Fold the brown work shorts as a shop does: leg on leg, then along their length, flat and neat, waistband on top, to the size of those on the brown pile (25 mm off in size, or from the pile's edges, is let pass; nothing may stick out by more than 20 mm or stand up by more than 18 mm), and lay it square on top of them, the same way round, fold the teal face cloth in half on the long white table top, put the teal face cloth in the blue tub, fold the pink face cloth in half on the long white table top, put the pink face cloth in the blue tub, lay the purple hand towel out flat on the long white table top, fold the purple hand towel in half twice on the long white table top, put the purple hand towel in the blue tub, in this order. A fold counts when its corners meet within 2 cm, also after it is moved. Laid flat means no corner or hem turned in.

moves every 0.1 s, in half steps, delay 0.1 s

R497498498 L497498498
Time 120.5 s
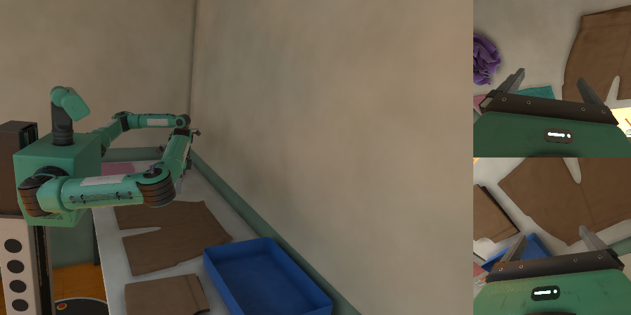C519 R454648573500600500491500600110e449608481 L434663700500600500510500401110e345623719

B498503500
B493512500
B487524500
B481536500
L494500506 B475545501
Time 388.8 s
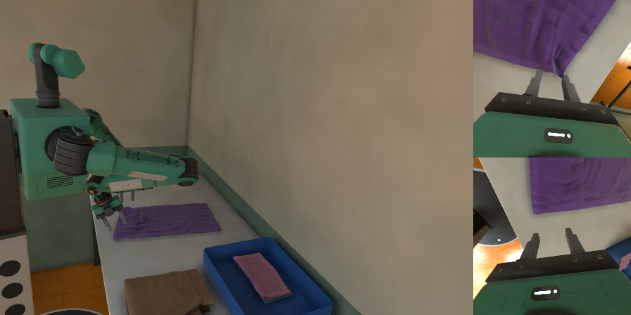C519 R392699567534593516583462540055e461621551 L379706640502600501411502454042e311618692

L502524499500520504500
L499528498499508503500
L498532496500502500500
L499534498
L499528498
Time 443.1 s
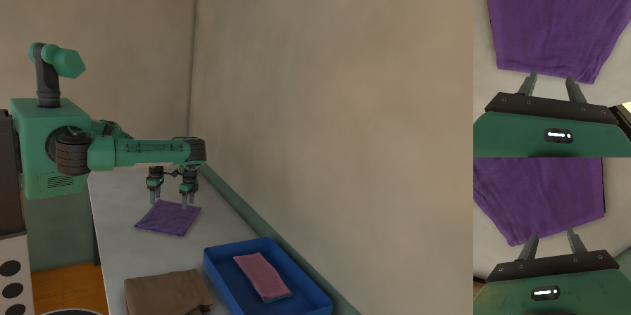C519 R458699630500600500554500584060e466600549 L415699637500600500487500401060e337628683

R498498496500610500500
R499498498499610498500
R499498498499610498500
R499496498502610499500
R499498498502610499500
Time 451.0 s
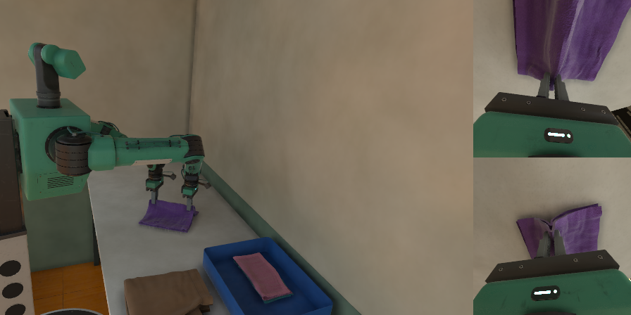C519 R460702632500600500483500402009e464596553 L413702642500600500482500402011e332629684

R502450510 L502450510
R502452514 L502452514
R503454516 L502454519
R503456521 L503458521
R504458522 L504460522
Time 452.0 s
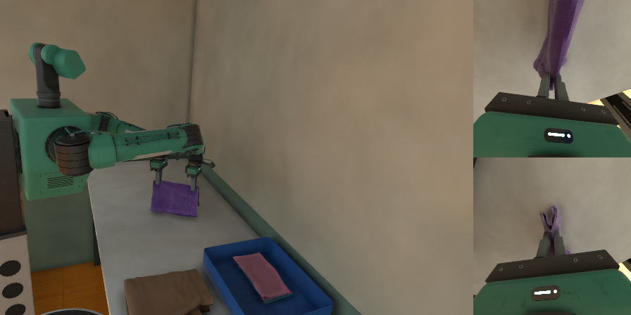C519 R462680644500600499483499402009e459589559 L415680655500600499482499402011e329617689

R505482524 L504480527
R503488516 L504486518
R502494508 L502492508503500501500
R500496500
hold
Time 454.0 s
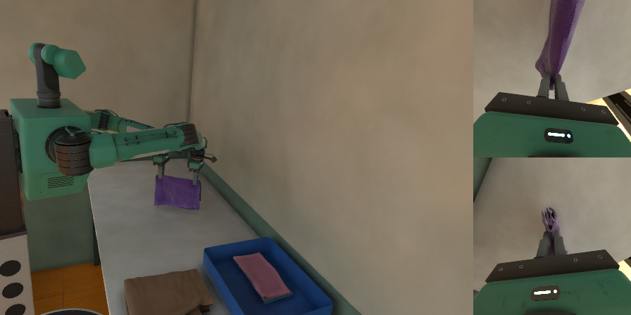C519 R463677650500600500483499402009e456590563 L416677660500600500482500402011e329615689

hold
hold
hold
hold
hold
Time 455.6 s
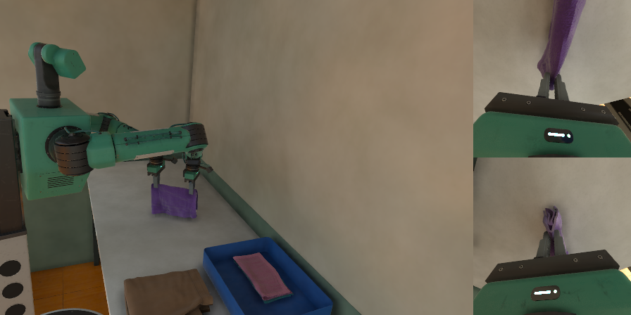C519 R461685635502600509482509402009e467586548 L413684645503599510482510402011e334620687

R492520460506500499500e513494476 L492522460508500498500
R493522461506500499500e511494477 L493524461508500498500
R493524461508500498500e514504473 L492524464509500500500
R491526462508500498500e519524469 L492526464509500500500
R493526466506500499500e521536464 L494526463508500498500
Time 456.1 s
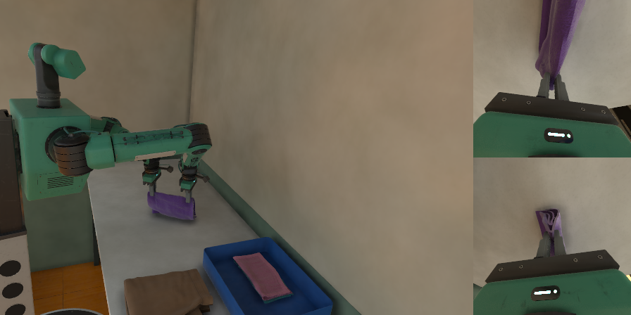C519 R459691625503599515482516403009e471585540 L412691635503598518483518403011e340625683

R493530466506500499500 L492528464508500498500
R493530466506500499500 L492530468510500498500
R494530468506500499500e513532472 L492532468508500498500
R493532470506500499500e516544468 L492532468508500498500
R494534469505500497500e510540473 L494532469508500498500e515514491
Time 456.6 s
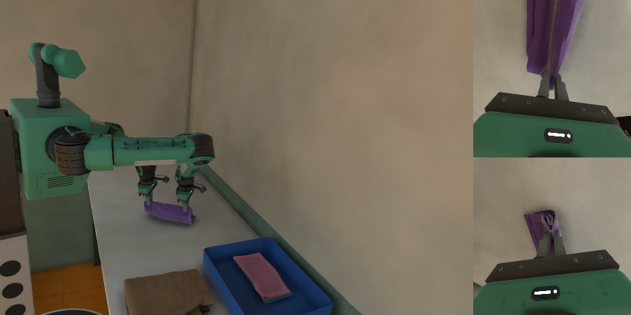C519 R457701616503598520482521404009e475593531 L410700626505597525483526405011e346631678

R493534472505500497500 L493534472508500498500e521522479
R492534473506500499500e506538475 L494534474508500498500e519526475
R493534477e508548465 L493534477508500498500
R496530478504500500500 L495530476506500499500
R497524484504500498500 L496524482504500498500
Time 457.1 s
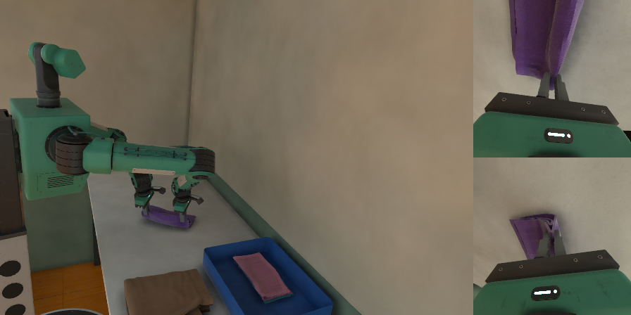C519 R456710609504597524482525405009e477603524 L409710619506595532483533407011e350637672

R497516488504500498500 L497516488504500498500
L496508495
R496500497
hold
hold
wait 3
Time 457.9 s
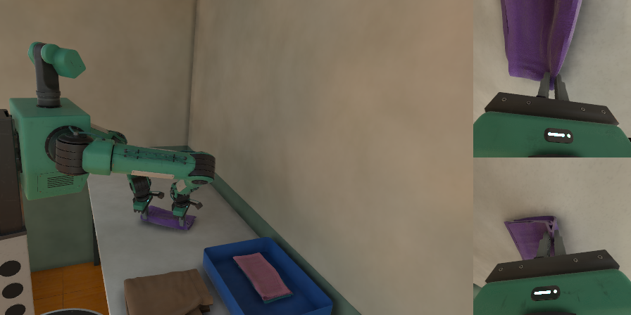C519 R456712608505597526483526405009e477605522 L409712618506594533483534407011e351639670

L498498501
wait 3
R500492504504500498500 L497492504502500499500
R501482511508500498500 L498482510504500498500
R501472517514500498500 L501472517506500499500
R502464523521500497500 L502466523509500500500
R501460526522500496500 L501464526509500500500
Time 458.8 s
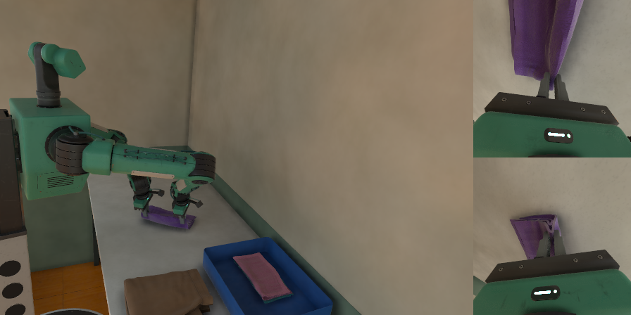C519 R456708611506594533483534407009e478604519 L409708621507593536483537409011e351636672

R502460528524500495500e505498482 L502462528508500498500
R502462528524500495500e504504480 L502462528510500498500
R504464527524500495500e503516474 L502464528511500499500
R503466525527500496500 L503466525509500500500
R502470523527500496500e500544462 L503468525508500498500
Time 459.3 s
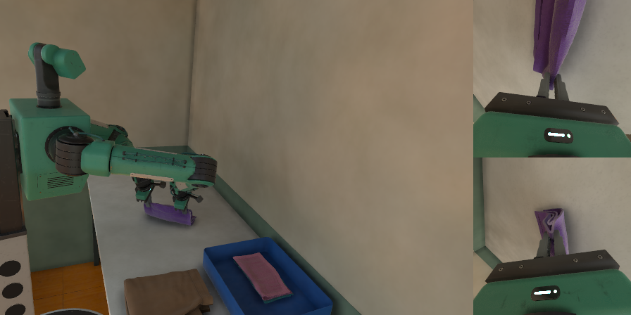C519 R458698618510585553485553417009e479607512 L410698628508590544484545412011e351629675

R503468525528500493500e496556460 L505470524510500498500
R501468526528500493500e493560461 L503470525510500498500
R503470525527500496500e488566461 L503470525508500498500
R504470527527500496500e484570466 L503472525508500498500
R505472529528500493500e479572470 L504472527508500498500
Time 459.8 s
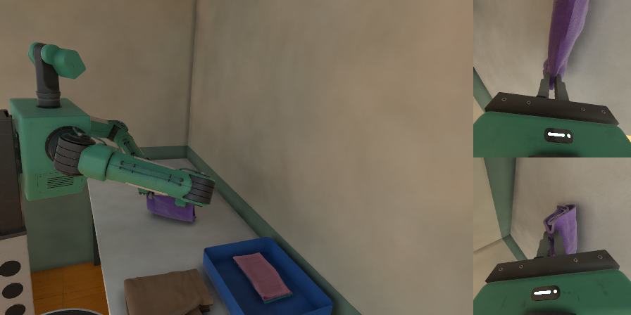C519 R459691625513569571487572432009e477623502 L411691635509586551484551416011e350624678

R503472530528500493500e475572476 L505474529508500498500
R501472530529500495500e471576481 L504474531508500498500
R502472532529500495500e458594480 L504474531508500498500
R502472532529500495500e436620482 L503474530508500498500
R504474531526500494500e419628487 L504476531508500498500
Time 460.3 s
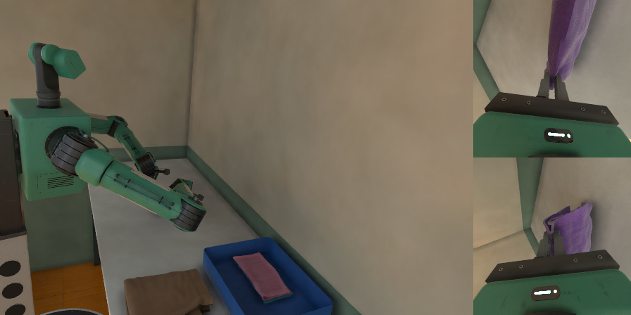C519 R460684634515548586492587452009e466646496 L413684644510582557485557420011e349618681

R506474532526502494500e414614501 L505476533508500498500
R506474532529502495500e420594513 L505476535506500499500
R505476535529502495500e428576521 L505478535506500499500
R506476537528500493500e437560530 L505478535
R505478535526500494500e447544534 L505480535504500498500
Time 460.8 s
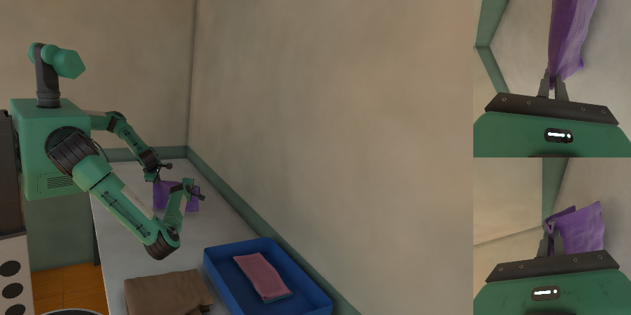C519 R462678643517526595495597475009e447670499 L415678653511578561486562423011e346613683

R504482531522502496500e458532533 L505482533504500498500
R503484525519502498500e469522528 L503484525
R501486517514500498500e480514523 L501488517502500499500
R501492506
R498496501 L500496500
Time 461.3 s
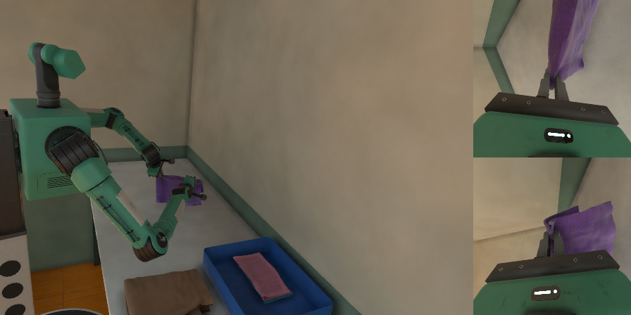C519 R463674650518509598498600491009e439675504 L416674660512577563486564424011e343610685

L499498498
hold
hold
hold
hold
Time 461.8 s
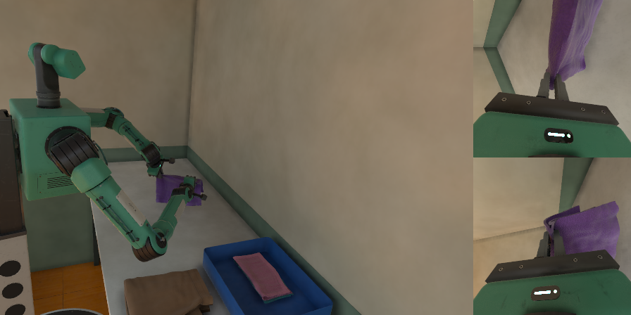C519 R463674650518509598498600491009e439675505 L416674660512577563486564424011e343610685

R497496499
hold
hold
hold
hold
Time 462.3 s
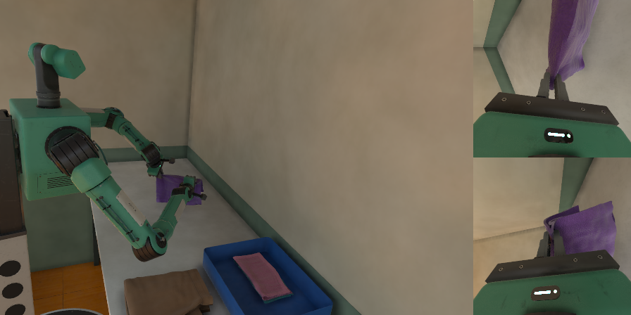C519 R463674651518509598498600491009e439675505 L416674660512577563486564424011e343610685

hold
hold
hold
hold
hold
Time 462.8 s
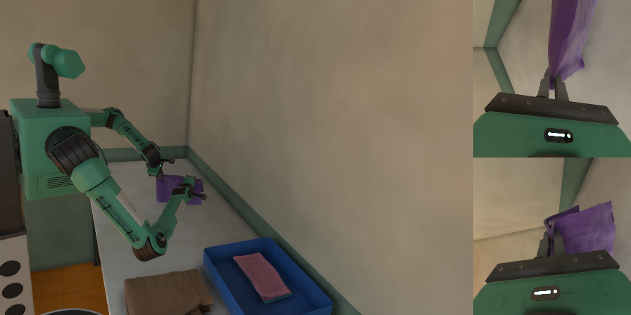C519 R463674651518509598498600491009e439675505 L416674660512577563486564424011e343610685

hold
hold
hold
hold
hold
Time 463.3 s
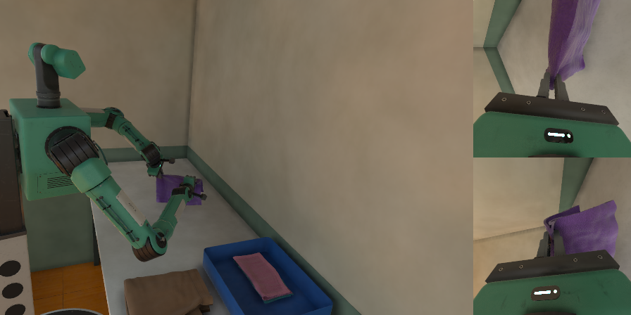C519 R463674651518509598498600491009e439675505 L416674660512577563486564424011e343610685

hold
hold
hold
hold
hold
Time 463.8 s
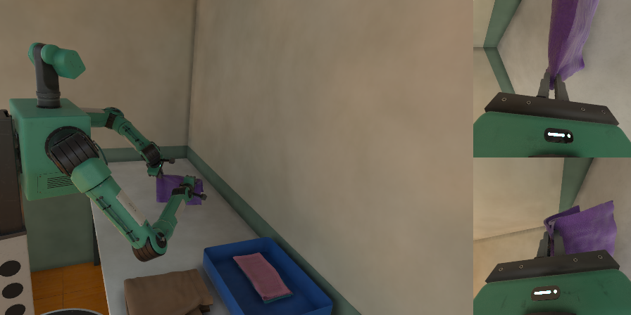C519 R463674651518509598498600491009e439675505 L416674660512577563486564424011e343610685

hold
R499498498
R499502498 L498502496
R500508496 L497508495
R498516492502500499500 L498514492
R499520489e483512497 L498520490e510508493
R498522487e480514496 L497524488
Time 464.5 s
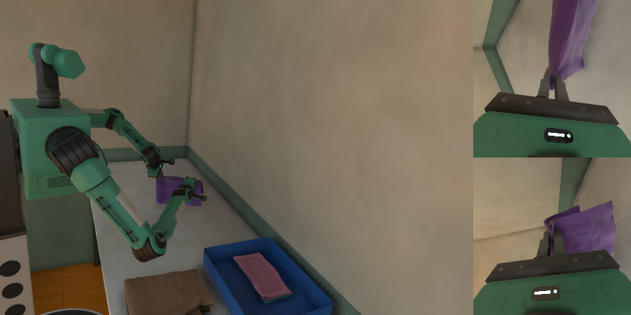C519 R463677650518509598499600491009e437677504 L416677659512577563486564424011e344612685

R498524486e486510493 L496522486
R497522484502502499500e490506489 L495522485
R496520482e492506488 L497524484
R495518480e491506486 L495524480498500501500
R496516478e491506485 L494522478496498502500
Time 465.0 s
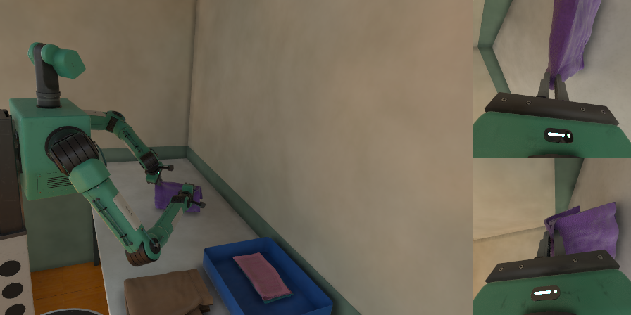C519 R463683646518508598499600492009e434679500 L415684656512577563486564424011e346616683

R495514476e491504482 L494518478496498502500
R495510476e494504483 L493514477496500502500
R493506475e495504480 L493510472
R493502472e496502478 L493506472496500500500
R495500471e493502477 L493504472496500500500
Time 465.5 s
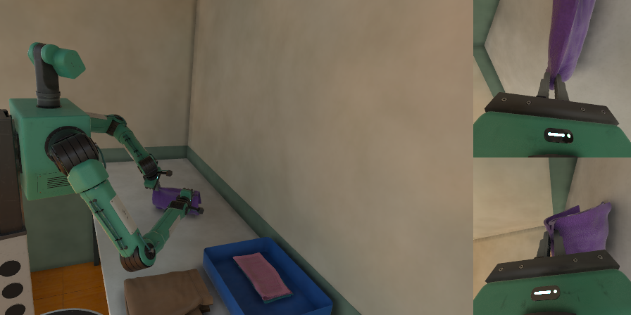C519 R461687640518508598499600492009e431681494 L414688649510579560486561422011e348620681

R493500472e492504477 L493504470496500500500
R493500472e493502477 L493504470
R493500472e496500478 L493500472496500502500
R496498478e498500481 L493500477
R497498484e497502488 L494500483
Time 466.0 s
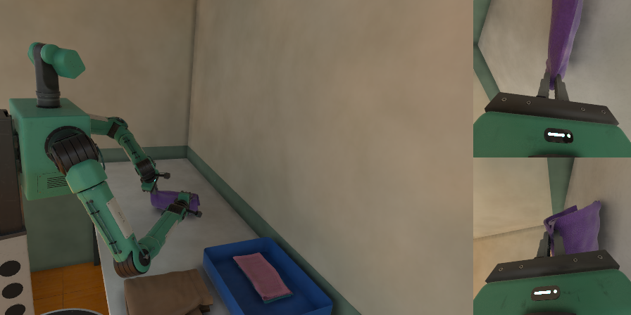C519 R460687632518508598499600492009e428682487 L413689642510582557485558420011e350622679

R496498491
hold
hold
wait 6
R499500498 L499500498
R499504498 L498502496
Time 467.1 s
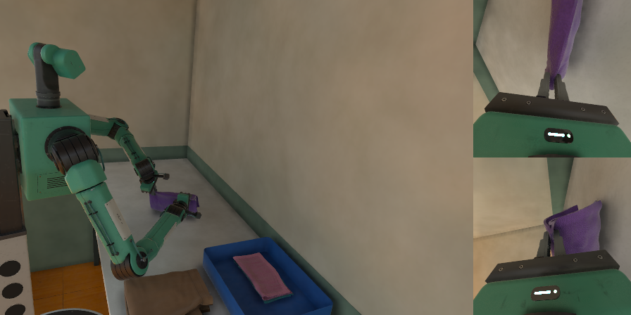C519 R460688631518508598499600492009e428682486 L413690641510582557485558420011e351622678

R498508496 L496506497
R498510496 L496510497497500499500
R498514496 L498512496
R498514496500500500500 L497512495
R497514495 L496512495
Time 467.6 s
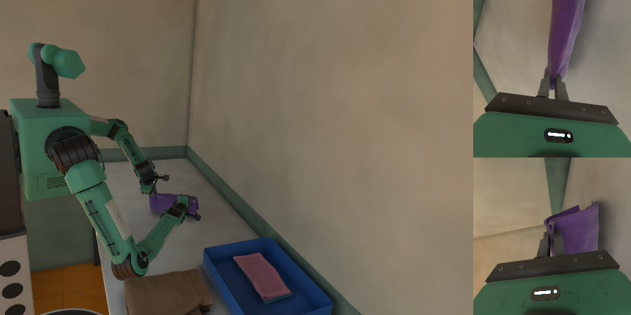C519 R460691630518508598499600492009e428682486 L413692640510582556485557419011e351624678

R497510495 L496510495
R496508497 L498508496
R497506499 L499504498
hold
hold
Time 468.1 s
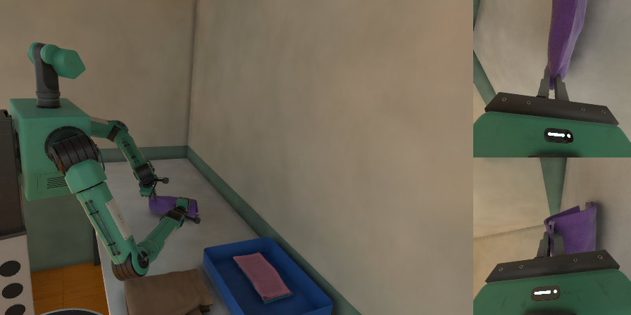C519 R460694629518509598499600492009e429682485 L412695640510582556485557419011e351626677

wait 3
R499498498501500502500
hold
L497500499
R497502499499500498500 L496502497
R496508497497500499500 L497506495
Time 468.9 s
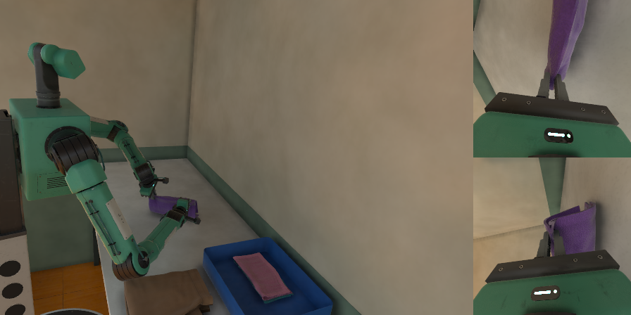C519 R460694629518509598498600492009e429681485 L412695640510582556485557419011e351626677

R497514495496500502500 L496510491
R497516495495500503500 L496514491
R497514493492500502500 L496514491
R497512493487500502500 L495512489
R496512491486500502500 L495510489502500499500
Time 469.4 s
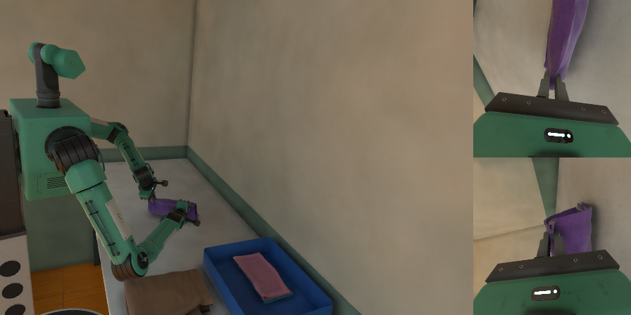C519 R459698628518515597497599485009e427682484 L412699637510582556485557419011e352628676

R496510491484500503500e494502501 L496508491
R498508490481500502500e496502502 L498508490
R498508490481500502500e495504503 L498508490
R497506488484500503500e495504503 L497506493
R496502491486500502500e497502504 L497504493
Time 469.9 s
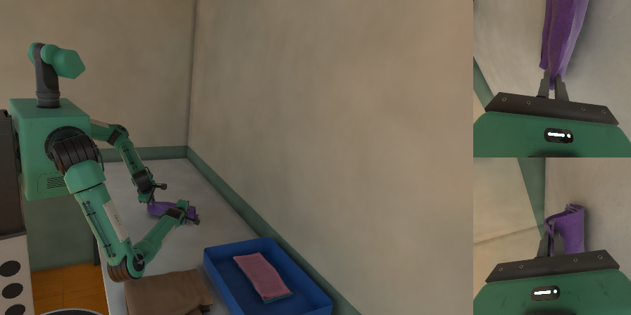C519 R459701626517531594494595470009e425684484 L412701635510582557486558420011e353630674

R497502493490500502500e500500504
R497500495494500501500 L496500497
R498500496496500500500
hold
hold
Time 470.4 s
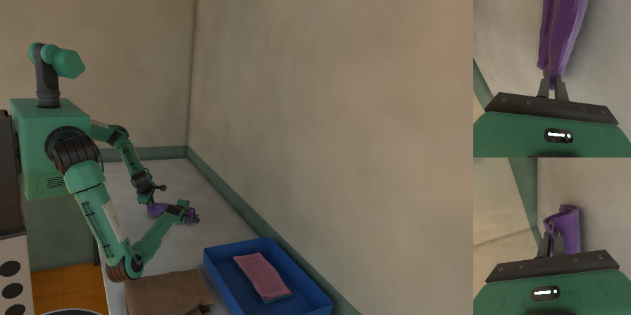C519 R459702624516538591493593463008e424684484 L411702634510582557486558420011e353631674

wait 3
R498502496496500500500 L498502496
R497504493492500502500 L498506492502500499500
R496508486487500502500 L497508488504500498500
R496514482483500501500 L496510486504500500500
R496516482479500503500 L495514485504500500500
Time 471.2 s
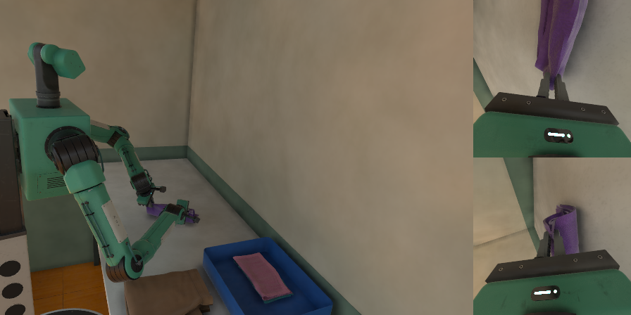C519 R458704622516544588492590457008e424684484 L411704633511581558486559421011e354633672

R495514485478500504500 L497516484506500499500
R495514485478500504500 L496514486508500498500
R497516484478500504500 L496512486507500497500
R495516485478500504500 L497512488507500497500e515508484
R497512488481500502500 L496512491506500499500e516504486
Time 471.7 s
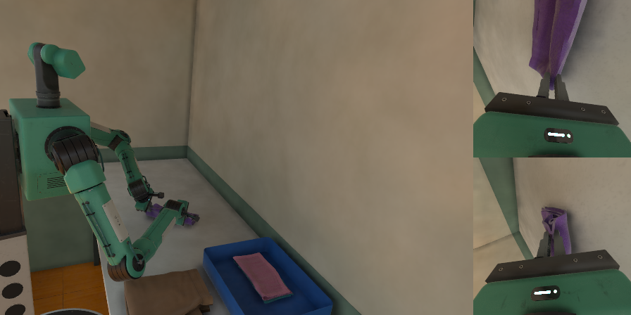C519 R458709618514562577489579439008e426683486 L411708629512577563487564424011e358636667

R497508493486500502500 L497508493504500500500e510506489
R497506495489500501500 L497506495504500500500
R496502497494498501500
hold
R499498498
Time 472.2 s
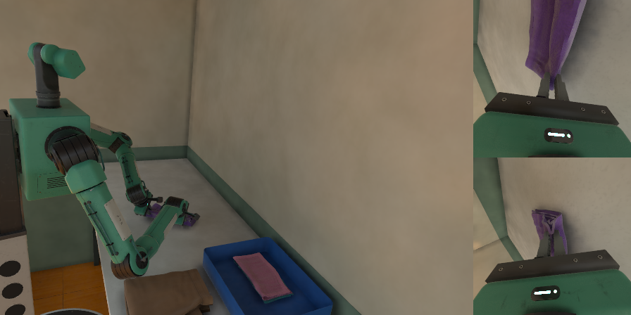C519 R457711616513569571488572432008e428682487 L410710628512574566487567427011e359638665

hold
hold
R498492501 L498492501
R499484503498502501500 L498486501497500499500
R498474505 L497478504
R498468505496500500500e518492514 L497470504498500501500
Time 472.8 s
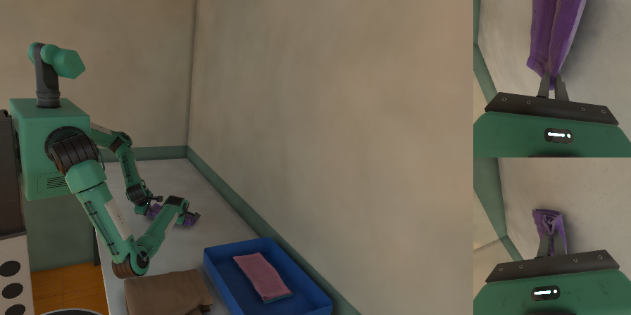C519 R457709617513570570487572431008e428682488 L410708628512575565487566426011e359636667

R500464504e522488514 L497466504498500501500
R499462503496500500500 L498464501496498500500
R497460499496500500500 L497462499
R498460496496500500500 L497460499498500501500e502478510
R498460496496500502500 L496460497498500501500e511462510
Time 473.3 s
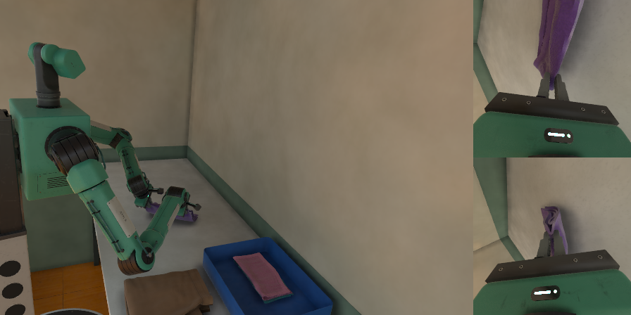C519 R457699617513572568487569429008e433680491 L410699628512577563487564424011e358631670

R498460496496500502500 L498460496498500501500e518450509
R498462496 L497460495496500502500e519444508
R497460495497500499500 L495460494e519442508
R497456493496500500500 L494456492498500501500e521442503
R498454490 L496454491498500501500e521440501
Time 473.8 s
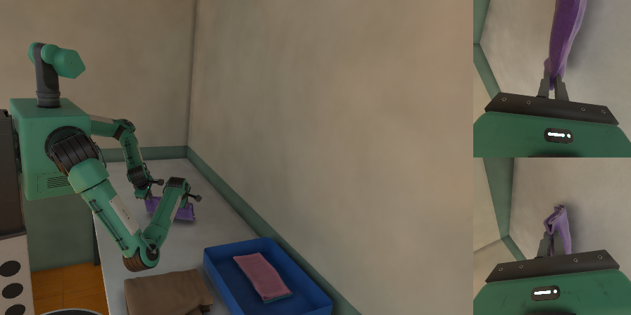C519 R457688616512574566486567427008e437677494 L410688627511579561486562422011e364617672

R497452488496500500500 L496454486496498502500e522436499
R496454486 L496456486496498502500e519436498
R497464488498500501500 L495462489e513450498
R497476495498500501500 L495476494498500501500e508462498
R499496507 L498496505e504468500
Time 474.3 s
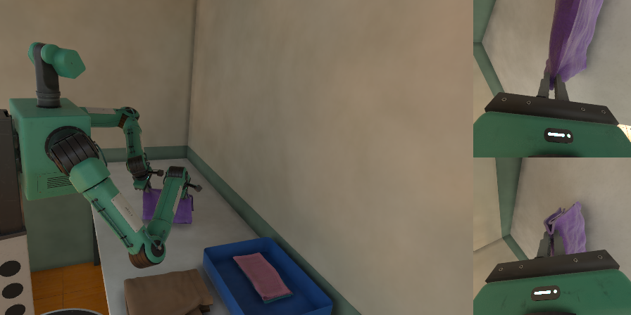C519 R457677614512576564486565425008e440675495 L409677624511581558486559421011e368602671

R502514519497500499500 L502512519e496480506
R504526527 L501526526
R504528527 L502530528
R503526525 L502528528
R503522525 L503522525
